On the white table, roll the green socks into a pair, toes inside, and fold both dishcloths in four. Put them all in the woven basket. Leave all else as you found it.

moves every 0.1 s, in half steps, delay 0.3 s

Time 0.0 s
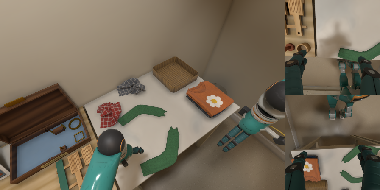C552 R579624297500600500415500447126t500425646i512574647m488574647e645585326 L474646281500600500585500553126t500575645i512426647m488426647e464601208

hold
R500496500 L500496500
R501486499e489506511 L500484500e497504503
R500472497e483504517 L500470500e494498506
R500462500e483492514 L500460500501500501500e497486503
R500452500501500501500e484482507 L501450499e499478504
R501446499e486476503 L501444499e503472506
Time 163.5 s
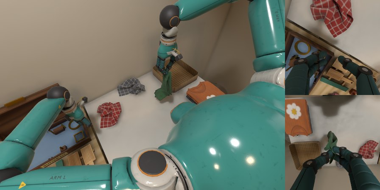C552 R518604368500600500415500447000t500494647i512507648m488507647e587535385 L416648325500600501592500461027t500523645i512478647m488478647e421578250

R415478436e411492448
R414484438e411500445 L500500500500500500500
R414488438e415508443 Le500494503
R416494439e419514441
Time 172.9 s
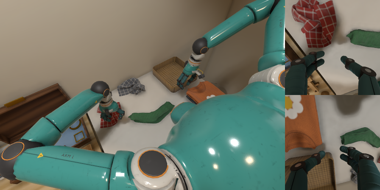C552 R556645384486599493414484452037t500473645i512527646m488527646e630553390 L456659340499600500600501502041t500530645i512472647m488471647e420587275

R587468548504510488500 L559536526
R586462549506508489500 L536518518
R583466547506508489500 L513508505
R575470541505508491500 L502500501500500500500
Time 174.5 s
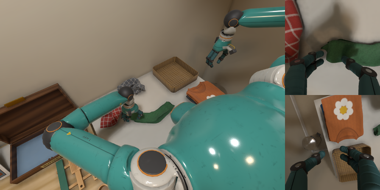C552 R594629404500600500407500463037t500473645i512527646m488527646e661563372 L473679347500600500600500505044t500531645i512470647m488470647e426602291

Lt500501501
Lt500497501i500504500m500505500
Li500505500
Lt500496501m500505500
Lt500496500i500505500m500505500
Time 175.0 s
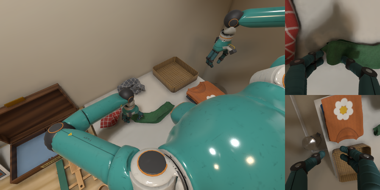C552 R594629404500600500407500463037t500473645i512527646m488527646e661563372 L474680347501600500600499505043t500531645i512470647m488470647e426603291

Lt500495500i500505500m500505500
Lt500495500i500505500m500505500
Li500505500m500505500
Lt500496500i500505500m500505500
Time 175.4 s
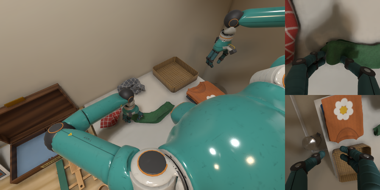C552 R594629404500600500407500463037t500473645i512527646m488527646e661563372 L474680347501600501600499505035t500528645i512476647m488476647e426603291

Lt500496500i500505500m500505500
Lt500496500i500505500m500505500
Lt500496500i500505500m500506500
Lt500496501i500505500m500506500
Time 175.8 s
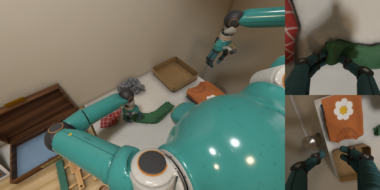C552 R594629404500600500407500463037t500473645i512527646m488527646e661563372 L474680347501600501600499505026t500524645i512481647m488481647e426603291

Li500505500m500506500
Lt500496501i500505500m500506500
Lt500495500i500505500m500506500
Lt500495500i500505500m500506500
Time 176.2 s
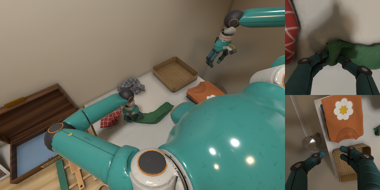C552 R594629404500600500407500463037t500473645i512527646m488527646e661563372 L474680347501600501600499505016t500520645i512486647m488488647e426603291

Lt500501500i500506500m500506500
Lt500502500i500506499m500506499
Li500506499m500505499
Li500506500
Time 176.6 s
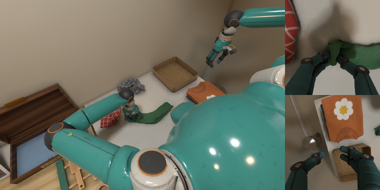C552 R594629404500600500407500463037t500473645i512527646m488527646e661563372 L474680347501600501600499505006t500516645i512492647m488494647e426603291

Lt500498500i500502499m500502499
Lt500494499i500504498m500505498
Lt500489497i500507496m500508496
hold
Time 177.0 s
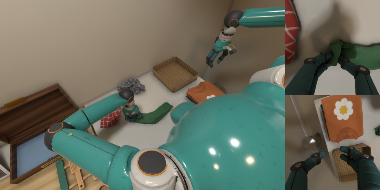C552 R594629404500600500407500463037t500473645i512527646m488527646e661563372 L474680347501600501600499505002t500517645i512497647m488498647e426603291

L498502499
L510482500499500504500
L523458503499498512500e511474531
L538448507498498522500m500507497e526468558
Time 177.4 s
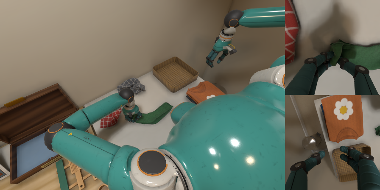C552 R594629404500600500407500463037t500473645i512527646m488527646e661563372 L474680347500600500600500505000t500515645i512497646m488500646e426603291

L551452507497498530500t500491497
L561472507495496542500
L565488508493496551500i500508496m500508496
L565508508494498553500e622492626
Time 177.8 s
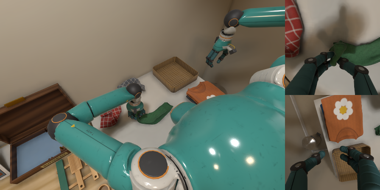C552 R594629404500600500407500463037t500473645i512527646m488527646e661563372 L481670347486599499599515507000t500514645i512497646m488500646e432597303

R500500500 L561524510496498550500e636484612
L551534507496498540500e625492583
L539536505497498526500e599502552
L522524502500498513500e554504525
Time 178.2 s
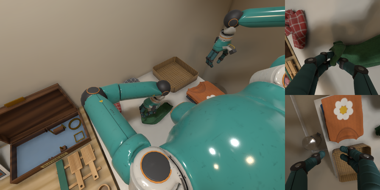C552 R594629404500600500407500463037t500473645i512527646m488527646e661563372 L494671349449586495586551508000t500514645i512497646m488500646e457596329

L507508501
hold
hold
hold
